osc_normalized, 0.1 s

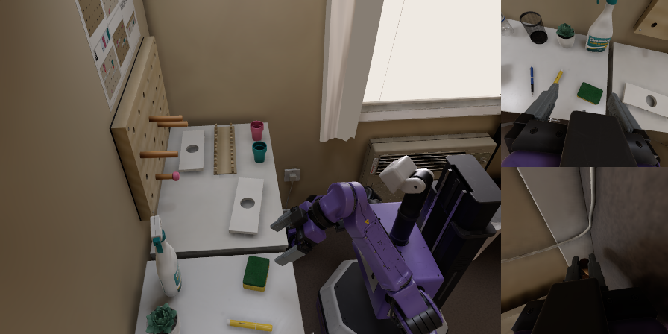R 332 -595 44, 26 -94 -23, 3 25 -97, 18. L 491 185 953, 71 0 -71, 0 -100 0, 94. Base. Camera 586 750 1723, -4 -74 -67, -100 6 -2

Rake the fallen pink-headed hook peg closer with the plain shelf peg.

[0.001, 0.002, -0.005, 0.001, 0.001, -0.015, 1.00, 0.000, 0.000, 0.000, 0.000, 0.000, 0.000, -1.00, 0.000, 0.000, 0.000]
